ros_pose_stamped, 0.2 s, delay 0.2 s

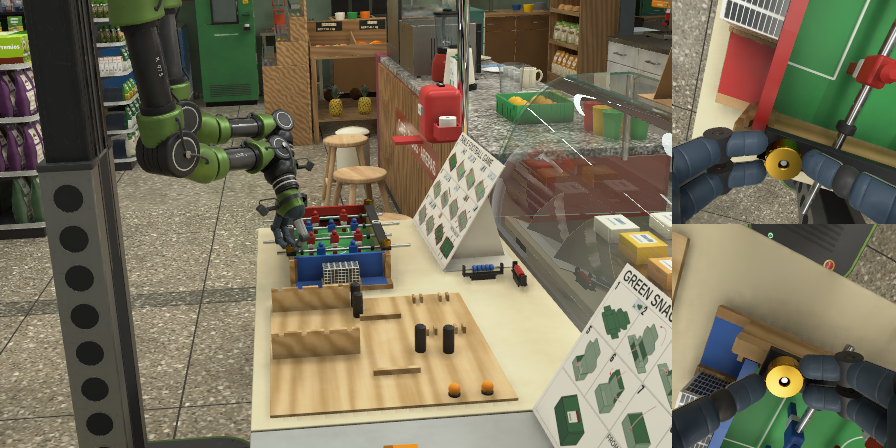R 359 17 889, 0 0 -100, -50 87 1, 23, tips 0 -21 129, 12 19 130, -12 19 131. L 357 376 888, 0 0 -100, 24 -97 0, 22, tips 0 20 128, 12 -19 130, -12 -19 130. Base. Camera 340 -1879 1559, 6 95 -31, 100 -8 -4
right_pose: {position: {x: 0.3588, y: 0.0170, z: 0.8888}, orientation: {x: 0.259, y: -0.966, z: -0.003, w: 0.002}}
right_gripper: {position: 0.0226}
right_thumb: {thumb_x: 0.0000, thumb_y: -0.0206, thumb_z: 0.1292}
right_index: {index_x: 0.0115, index_y: 0.0188, index_z: 0.1305}
right_middle: {middle_x: -0.0115, middle_y: 0.0195, middle_z: 0.1306}
left_pose: {position: {x: 0.3570, y: 0.3764, z: 0.8884}, orientation: {x: -0.993, y: -0.122, z: 0.000, w: 0.001}}
left_gripper: {position: 0.0224}
left_thumb: {thumb_x: 0.0000, thumb_y: 0.0205, thumb_z: 0.1284}
left_index: {index_x: 0.0115, index_y: -0.0192, index_z: 0.1302}
left_middle: {middle_x: -0.0115, middle_y: -0.0187, middle_z: 0.1304}
base: {forward: 0.0000, left: 0.0000, turn_left: 0.000}

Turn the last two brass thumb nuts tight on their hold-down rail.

right_pose: {position: {x: 0.3580, y: 0.0164, z: 0.8893}, orientation: {x: 0.705, y: -0.709, z: -0.001, w: -0.001}}
right_gripper: {position: 0.0241}
right_thumb: {thumb_x: 0.0000, thumb_y: -0.0207, thumb_z: 0.1291}
right_index: {index_x: 0.0115, index_y: 0.0201, index_z: 0.1305}
right_middle: {middle_x: -0.0115, middle_y: 0.0198, middle_z: 0.1305}
left_pose: {position: {x: 0.3574, y: 0.3762, z: 0.8892}, orientation: {x: -0.801, y: -0.599, z: 0.002, w: 0.001}}
left_gripper: {position: 0.0239}
left_thumb: {thumb_x: 0.0000, thumb_y: 0.0210, thumb_z: 0.1287}
left_index: {index_x: 0.0115, index_y: -0.0192, index_z: 0.1301}
left_middle: {middle_x: -0.0115, middle_y: -0.0200, middle_z: 0.1305}
